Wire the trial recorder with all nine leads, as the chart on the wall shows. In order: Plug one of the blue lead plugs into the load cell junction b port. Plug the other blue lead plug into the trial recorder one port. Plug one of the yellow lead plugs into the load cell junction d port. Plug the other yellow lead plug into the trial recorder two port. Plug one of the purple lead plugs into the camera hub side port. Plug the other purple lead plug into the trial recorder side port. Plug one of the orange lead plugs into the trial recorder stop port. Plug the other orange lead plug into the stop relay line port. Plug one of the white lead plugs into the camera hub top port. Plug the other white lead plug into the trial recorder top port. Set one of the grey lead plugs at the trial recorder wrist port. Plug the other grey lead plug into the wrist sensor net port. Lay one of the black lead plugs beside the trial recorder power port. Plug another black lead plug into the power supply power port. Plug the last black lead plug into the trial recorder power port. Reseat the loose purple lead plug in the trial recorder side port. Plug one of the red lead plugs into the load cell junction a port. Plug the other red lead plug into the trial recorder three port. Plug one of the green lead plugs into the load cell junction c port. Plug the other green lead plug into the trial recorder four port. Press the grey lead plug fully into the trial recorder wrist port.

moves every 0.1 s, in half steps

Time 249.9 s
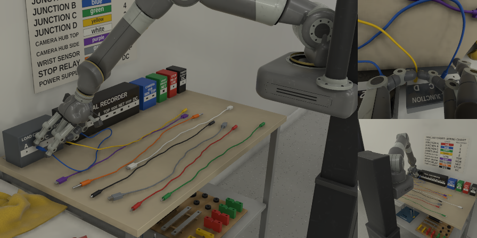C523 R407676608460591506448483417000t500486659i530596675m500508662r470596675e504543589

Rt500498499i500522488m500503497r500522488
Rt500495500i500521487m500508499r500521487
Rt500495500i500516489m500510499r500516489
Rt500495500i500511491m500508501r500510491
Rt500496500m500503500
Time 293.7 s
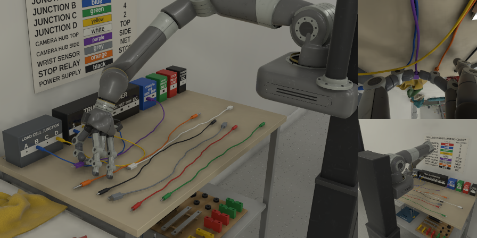C523 R429680579469586460572494430009t500481659i530595676m500513661r470598675e520560643

hold
R500498500
R502486506500504500500
R507474518500512500500
R520468541500528500500
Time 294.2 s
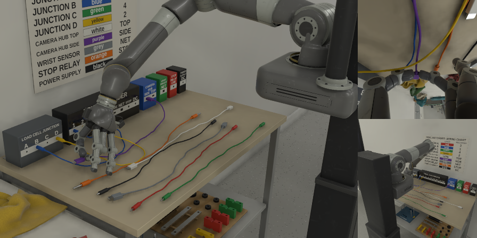C523 R429677581467586462569494428009t500481659i530594676m500513661r470595677e520556643

R532468562500544500500t500506497m500490495
R541474578500552500500t500507497m500489494
R545480588502554499500t500508496m500487493
R543486595502556499500t500509495m500486492
R541488599502558499500t500510495m500485491
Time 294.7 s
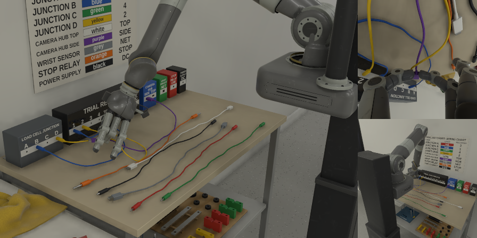C523 R440671606452586484522494403009t500481659i530594676m500513661r470595677e521526628

R541492602502556499500t500511494m500483490
R539494604502554499500
R538500605502552499500
R536504603502552499500
R534508603502550499500
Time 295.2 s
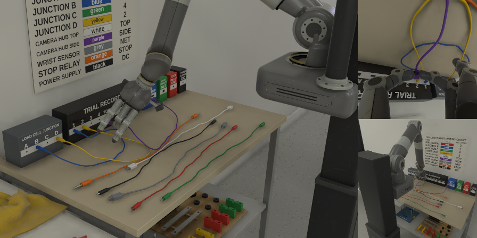C523 R450669635450586508472493404009t500481659i530594676m500513661r470595677e520518616

R528512603502548499500
R521516601502544499500
R513520597500536497500
R501520581502520499500
R493520562502508499500
